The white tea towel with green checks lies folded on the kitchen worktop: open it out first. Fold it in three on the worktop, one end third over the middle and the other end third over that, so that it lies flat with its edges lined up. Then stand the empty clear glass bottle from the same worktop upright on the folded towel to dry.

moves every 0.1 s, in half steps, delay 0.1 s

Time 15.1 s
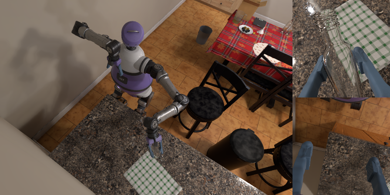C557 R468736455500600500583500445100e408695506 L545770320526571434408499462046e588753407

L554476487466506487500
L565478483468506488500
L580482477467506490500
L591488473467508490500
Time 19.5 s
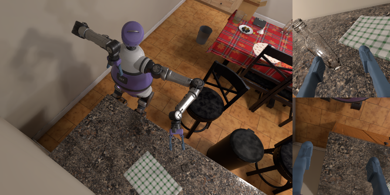C557 R468736455500600500583500445100e408695506 L576772329504541409402517504064e622751443

L459506508533516491500
L460508506533516491496
L461508504531516490500
L462510503531518490500
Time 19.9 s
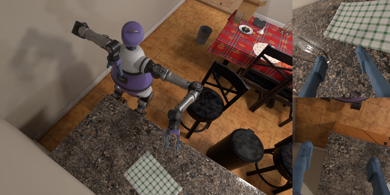C557 R468736455500600500583500445100e408695506 L567773331497562422404521521055e618753436

L462512501533518491500
L463514499533516491500
L464514497531516490500
L464516497531516490500e448508446
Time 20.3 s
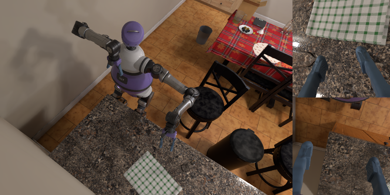C557 R468736455500600500583500445100e408695506 L558776331492580440410520539055e609758424

L466518493530514492500e442504448
L465520491531514490500e437502450
L467522492531516490500
L467522490531516490500
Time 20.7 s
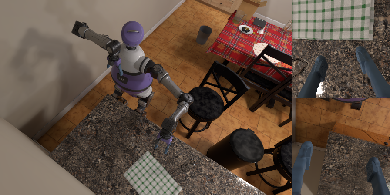C557 R468736455500600500583500445100e408695506 L549780329493593465418515555055e592759410

L467522490531516490500
L466520489531516490500
L467520490531516490500
L469518491528514491500
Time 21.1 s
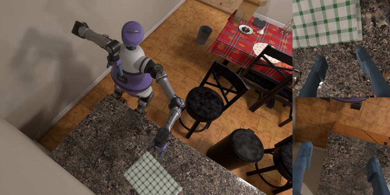C557 R468736455500600500583500445100e408695506 L542785327497599489427505568055e573756400

L482510496518508495500
L494504499
hold
L503502499498500499500
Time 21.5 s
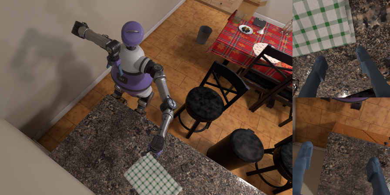C557 R468736455500600500583500445100e408695506 L539787326500600501431499572055e565754398

hold
L500504496
L498524471492502507500
L495546447487504514500
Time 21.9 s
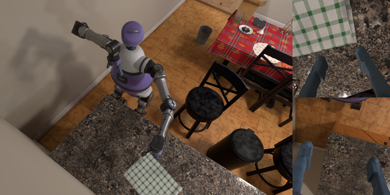C557 R468736455500600500583500445100e408695506 L539788325499600499431500572055e564755398

L495558447487502514500
L496558461489500510500
L498550479493500506500
L499540493
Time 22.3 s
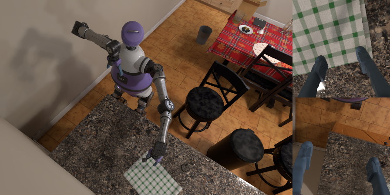C557 R468736455500600500583500445100e407695506 L538799316491599492432500573055e560758398

L500530500
L500522500
hold
hold
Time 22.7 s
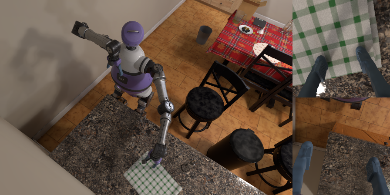C557 R468736455500600500583500445100e407695506 L538806315490599491432500573055e561762398

hold
hold
R469520521500500500491 L492504512
R435538541500500500482 L484506526501498498500
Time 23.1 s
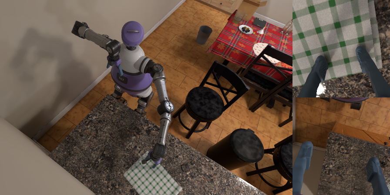C557 R467737456500600500583500445100e407695506 L537806315490599490432500573055e561762398

R422544551e421520550 L475506541503498499500
R425546550500500500487e428522553 L466506551503498499500e547516512
R429546547e430528554 L461506562503496499500
R426544548502500501491e433532556 L456506570503496499500
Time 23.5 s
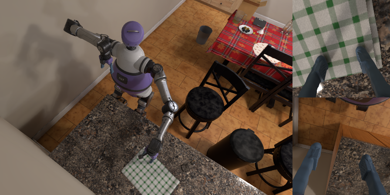C557 R451747467500600499583499445073e391699516 L532806324491599491431500572055e570765400

R424544547e437534557 L452506573504496500500
R426544548502500501491e440538561 L451506575505496498500
R429544547e445542565 L451506575503496497500
R432542544e453542565 L451506575503496499500
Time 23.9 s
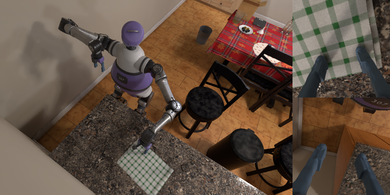C557 R432758479500600500583499445055e373709533 L520806342493599492428500569055e578768403

R457526527e473528541 L451504575504496500500
L452506573505494498500
R501498498 L455506572
L454504574503496499500
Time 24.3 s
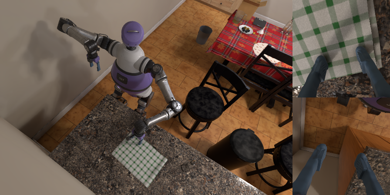C557 R427762482500600500583500445055e370713538 L510806358494600493425500567055e579770404

L451504575503496497500
R500500500 L451504575505496498500
L452504573504496500500
L451504575503496499500
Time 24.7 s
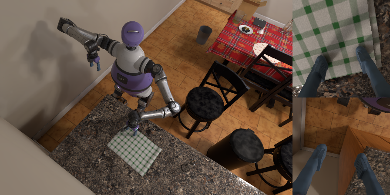C557 R427762482500600500583500445055e370713538 L501806372495600495423500564055e576772403

L451504575503496497500e469504491
L451504575503496497500
L452504573503496497500e461498489
L452504573504496500500e461490489
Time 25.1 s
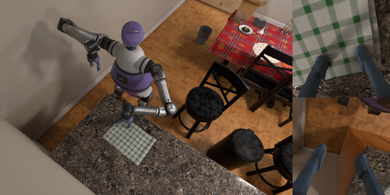C557 R427761482500600500583500445055e370713538 L491807388497600496421500561055e570773401

L451504575504496500500e457492489
L451504575503494497500e448484488
L451502575e443486490
L451502575503496499500e447488492
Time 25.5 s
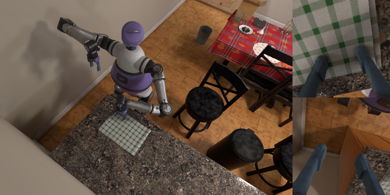C557 R427762482500600500583500445055e370713538 L480806403499600498419500558055e560770399

L453504571503496499500e442480494
L456502568503496499500e443486496
L462502560503496499500e445496500
L468502547503498499500
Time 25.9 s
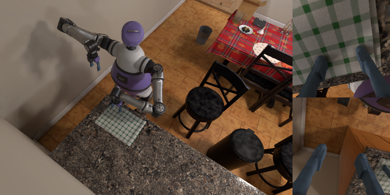C557 R427762482500600500583500445055e370713538 L471807418500600499417500556055e548767397

L481502527
hold
hold
hold
L499500502
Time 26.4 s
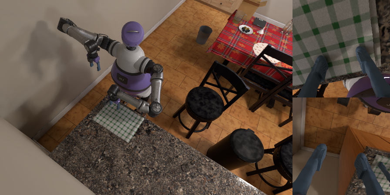C557 R427761482500600500583500445055e370713538 L467807423500600500417500555055e542767397

L499498502
hold
hold
L499500497500500500490
L501502498500500500490
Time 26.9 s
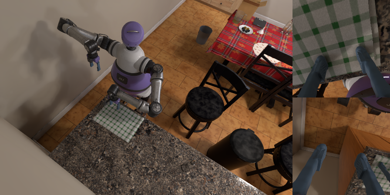C557 R427761482500600500583500445055e370713538 L467806423500600500417500555055e542767397

L500502500500500500490
L500500500500500500490
L500500500500500500490
L500500500500500500490
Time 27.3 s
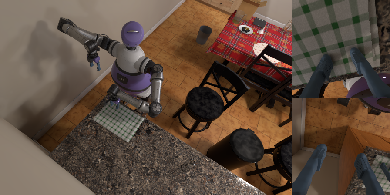C557 R427761482500600500583500445055e370713538 L467806423500600500417500555034e542767397

L500500500500500500490
L500500500500500500475
hold
hold
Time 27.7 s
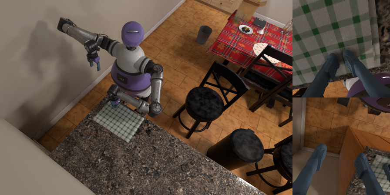C557 R427761482500600500583500445055e370713538 L467806423500600500417500555000e542767397

hold
L500498500
L500486500e501482498
L500472500e499462497
L500466500e496464498
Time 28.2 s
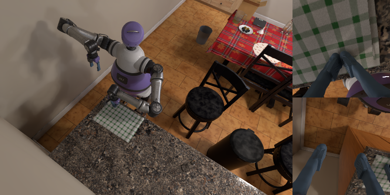C557 R427761482500600500583500445055e370713538 L467805423500600500417500555000e542765397

L500468500e501476498
L500482500
L500494500
hold
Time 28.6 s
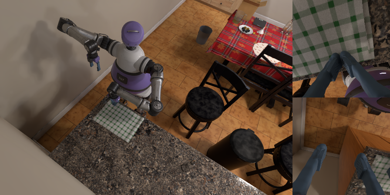C557 R427762482500600500583500445055e370713538 L467799423500600500417500555000e541760397

hold
L500498500500500500520
L498496499500500500540
L498496499500498500540
L499498502500500500540
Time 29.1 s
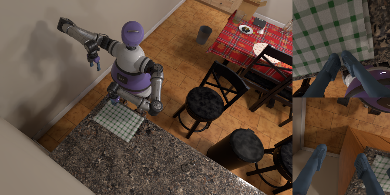C557 R427762482500600500583500445055e370713538 L467798423500600500417500555014e541759397

L499506502500500500516
L500514500
L500530500
L500540500
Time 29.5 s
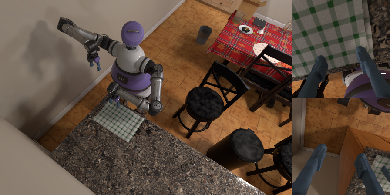C557 R427762482500600500583500445055e370713538 L467800423500600500416500555055e541760397

L500534500
L500522500
L500510500
hold
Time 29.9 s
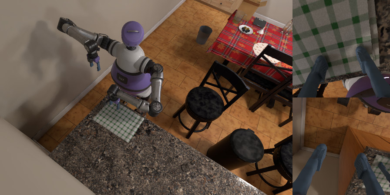C557 R427761482500600500583500445055e370713538 L467807423500600500416500555055e542764397

hold
L500502500
L500500500
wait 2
L500500500500502500490
L500500500500502500490
L500502500500500500490
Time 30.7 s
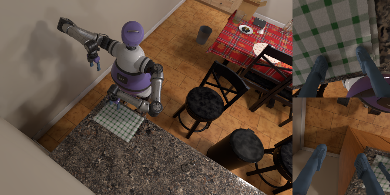C557 R427762482500600500583500445055e370713538 L467806423500600500417500555052e542764397

L500502500500498500490
L500500500500500500490
L501500498500502500490
L501500498500500500490
